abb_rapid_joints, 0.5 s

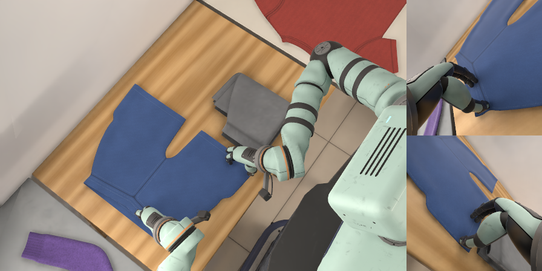R joints 58 41 -78 135 64 -131 148, 364 -79 13, 1 0 -100, 100 -6 1, 42, tips 13 12 105, 18 67 106, 4 67 105. L joints 46 55 -55 125 52 -94 100, 460 159 14, 1 0 -100, -100 7 -1, 42, tips 13 -12 105, 18 -67 105, 3 -67 105. Torso joints 201. Base. Camera 237 309 1177, 20 -32 -92, -84 -54 1
T_ROB_R: MoveAbsJ [58.1,40.6,-77.6,135.0,63.7,-130.6,148.1], vmax, fine, tool0;
T_ROB_R: g_MoveTo 42.5;
T_ROB_R: Set_thumb [12.7,11.8,104.8];
T_ROB_R: Set_index [17.9,66.9,105.5];
T_ROB_R: Set_middle [3.9,66.8,105.2];
T_ROB_L: MoveAbsJ [46.5,54.6,-55.3,124.8,52.4,-94.2,99.6], vmax, fine, tool0;
T_ROB_L: g_MoveTo 42.3;
T_ROB_L: Set_thumb [12.7,-11.7,104.6];
T_ROB_L: Set_index [17.6,-66.5,105.2];
T_ROB_L: Set_middle [3.4,-66.7,105.2];
Set_torso [200.5];
Set_base [0.0,0.0,0.0];

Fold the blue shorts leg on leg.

T_ROB_R: MoveAbsJ [58.1,40.7,-77.6,134.4,63.5,-129.7,147.3], vmax, fine, tool0;
T_ROB_R: g_MoveTo 0.0;
T_ROB_R: Set_thumb [15.3,46.1,94.4];
T_ROB_R: Set_index [17.0,44.5,100.1];
T_ROB_R: Set_middle [3.2,54.0,102.3];
T_ROB_L: MoveAbsJ [46.7,54.4,-55.3,124.2,52.6,-93.9,99.3], vmax, fine, tool0;
T_ROB_L: g_MoveTo 0.4;
T_ROB_L: Set_thumb [15.1,-42.2,96.7];
T_ROB_L: Set_index [17.5,-46.6,101.2];
T_ROB_L: Set_middle [4.1,-54.9,102.8];
